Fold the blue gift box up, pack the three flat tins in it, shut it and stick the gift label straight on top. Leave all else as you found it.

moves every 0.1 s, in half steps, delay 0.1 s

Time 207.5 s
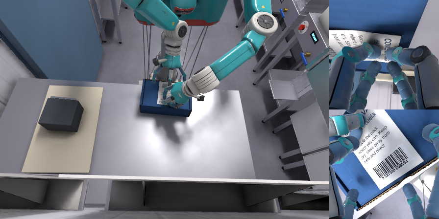C563 R518657368497587450505550586079t500454623i560500623m500547623r441500623e469559384 L517659347451586511555541427013t500512622i514500623m500486623r486500623e593603391

Ri493500500r507500500
Ri493500500r507500500
Ri493500500r507500500 Lt500524507
Ri492500500r507500500
hold
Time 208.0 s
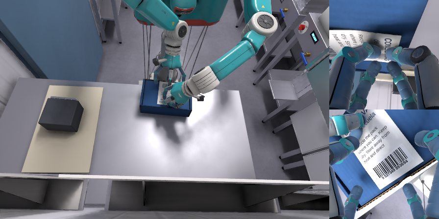C563 R518657368497587450505550586079t500454623i551500623m500547623r450500623e469559384 L517659347451586511555541427013t500512622i514500623m500486623r486500623e593603391

Li513500504
hold
Lt500525506
hold
R498496499504500501500
R500494500508500499500 Lt500524507
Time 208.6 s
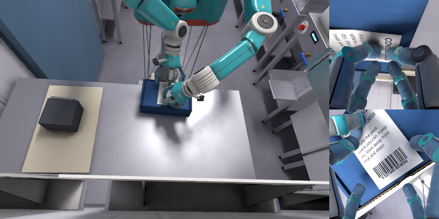C563 R518657368497587450505550587079t500454623i547500623m500547623r453500623e469559384 L516659347451586511555541427014t500513621i515500623m500486623r486500623e593604391

R500486500517500499500e486484504
R499480502523500498500
R502474504523500498500
R502470510523500498500 Lt500523507
R501462514520500498500
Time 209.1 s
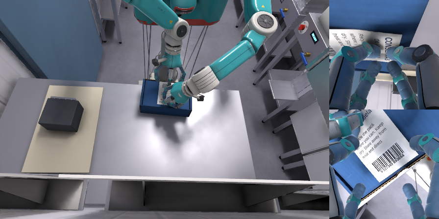C563 R518651370498595468506532594079t500454623i547500623m500547623r453500623e463555386 L516659347451586511555541427014t500514621i515500623m500486623r486500623e593603392

R503456515514500499500 Lt500523508
R501448514508500499500
R498446514506500500500 Lt500522508
R487458515506500500500 Li511500504
R470474514507504498500 L506520500
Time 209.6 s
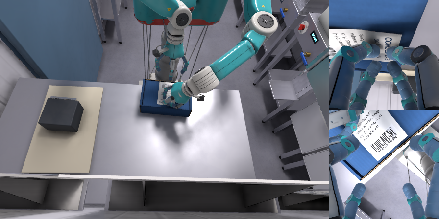C563 R518640375499597475506525597079t500454623i547500623m500547623r453500623e457548389 L516659347451586511555541427014t500513622i516500624m500486623r486500623e593603392

R439482514508508494500e432484518 L506510500i510500504
R406486512506512492500e400486528 L504498501
R376490513508516491500e369496541 L505486507t500521506i508500503
R363492513508518491500e353506556 L506478518t500518504i504500501
R387496512506514492500e380512555 L506482542t500512502i493500497
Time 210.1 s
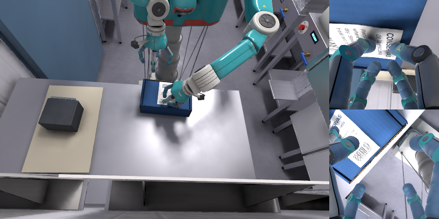C563 R495636378503598482517518597079t500454623i547500623m500547623r453500623e427546398 L517657348452587511556541428026t500525627i525500627m500486623r486500623e596601391

R427496509504508495500e424512543 L507488566t500503500i491500496
R466496506501504498500 L509496570t500489497i491500496
R490498502 L506504560t500484495i495500498
L502514538t500485495
L501522517t500491497
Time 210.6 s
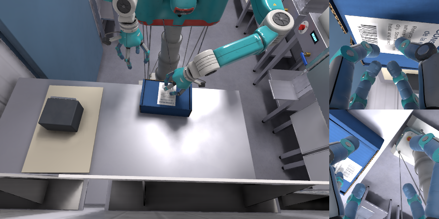C563 R481636380505598483523515596079t500454623i547500623m500547623r453500623e417548404 L518656363452587511556540428022t500521625i515500623m500486623r486500623e607600392

L502524507
L500520503
L500506503
L500492503
L507476501t500504502
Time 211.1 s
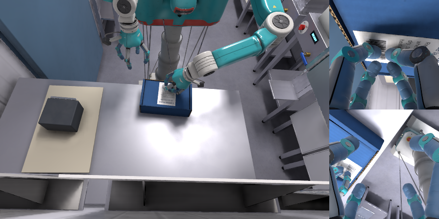C563 R481636379505598484523515596079t500454623i547500623m500547623r453500623e417548404 L518660364452587511556540428013t500513622i514500623m500486623r486500623e607602392

L522460495
L559450487
L585448480
L564464486t500499500
L524486497
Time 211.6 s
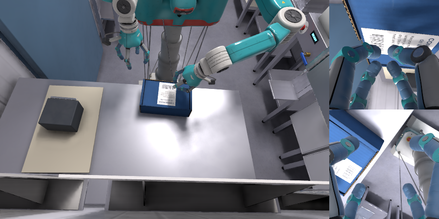C563 R481636379505599484523515596079t500454623i547500623m500547623r453500623e417548404 L532649361452587511556540428016t500515623i514500623m500486623r486500623e619596393

hold
hold
Rt500495500i505500500m500505500r496500500 L535488508495500490500t500504500i504500500m500496500r496500500
Rt500487500i513500500m500513500r487500500 L572476514489498482500t500513500i512500500m500487500r487500500
Rt500478500i521500500m500521500r479500500 L585470517486498480500t500520500i520500500m500480500r480500500
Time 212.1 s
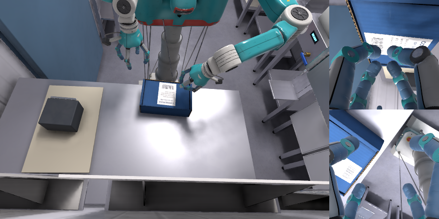C563 R481636379505599484523515596084t500452623i548500623m500548623r452500623e417548404 L538648361456589509558536427018t500516623i516500623m500484623r484500623e625592395

Rt500481501i522500500m500522500r478500500 L582474517487498478500t500525500i526500500m500474500r474500500
Rt500488500r485500499 L582474517485498477500t500527500i529500500m500472500r472500500
Rt500492499 L582474517485498477500t500527500i529500500m500471500r471500500
Rt500496499 L582474517487498478500t500527500i529500500m500470500r470500500
L578474516488498480500t500522499i525500499m500475499r475500499
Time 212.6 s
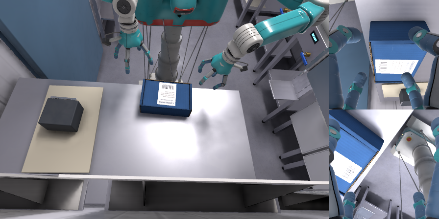C563 R481636379505599484523515596126t500427623i573500623m500573623r428500623e417548404 L563640366476597494565511425102t500558624i557500624m500443624r443500624e639580403

L548484512492498488500i516500499r484500499
L515492504t500507499
hold
Lt500501500
hold
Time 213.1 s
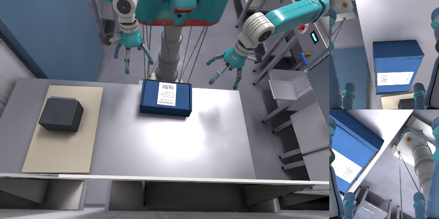C563 R481636379505599484523515596126t500427623i573500623m500573623r428500623e417548404 L569639367481598490566505425126t500573623i573500623m500427623r427500623e643577406

hold
hold
hold
hold
hold
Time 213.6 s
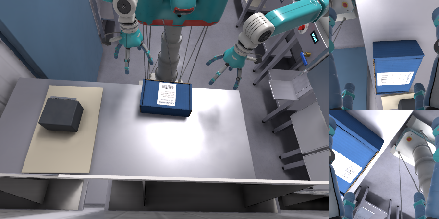C563 R481636379505598484523515596126t500427623i573500623m500573623r428500623e417548404 L569638367481598490566505425126t500573623i573500623m500427623r427500623e643577406

hold
hold
hold
hold
hold
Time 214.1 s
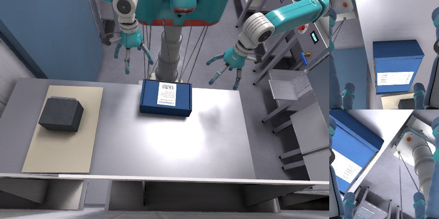C563 R481636379505598484523515596126t500427623i573500623m500573623r428500623e417548404 L569639367481598490566505425126t500573623i573500623m500427623r427500623e643577406

hold
hold
hold
hold
hold
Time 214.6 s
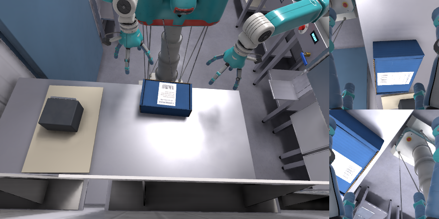C563 R481636379505598484523515596126t500427623i573500623m500573623r428500623e417548404 L569639367481598490566505425126t500573623i573500623m500427623r427500623e643577406

done
